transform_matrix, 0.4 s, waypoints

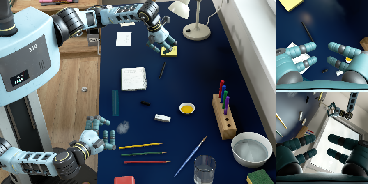R 430 78 170, -14 99 -8, -49 0 87, 22, tips 19 -19 109, 19 19 109, -19 19 109, -19 -19 109. L 284 560 146, 17 27 -95, 98 2 18, 22, tips 19 19 109, 19 -19 109, -19 -19 109, -19 19 109. Camera 1162 -536 1150, -52 54 -66, 74 67 -4
right matrix: -0.860 -0.491 -0.137 0.430 -0.160 0.004 0.987 0.078 -0.484 0.871 -0.082 0.170; gripper: 0.022; thumb: 0.019 -0.019 0.109; index: 0.019 0.019 0.109; middle: -0.019 0.019 0.109; ring: -0.019 -0.019 0.109
left matrix: -0.072 0.983 0.172 0.284 0.962 0.023 0.271 0.560 0.263 0.185 -0.947 0.146; gripper: 0.022; thumb: 0.019 0.019 0.109; index: 0.019 -0.019 0.109; middle: -0.019 -0.019 0.109; ring: -0.019 0.019 0.109

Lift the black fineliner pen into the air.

right matrix: -0.481 -0.850 -0.214 0.441 -0.188 -0.139 0.972 0.122 -0.856 0.508 -0.093 0.133
left matrix: -0.381 0.911 -0.158 0.251 0.831 0.412 0.374 0.590 0.405 0.011 -0.914 0.062
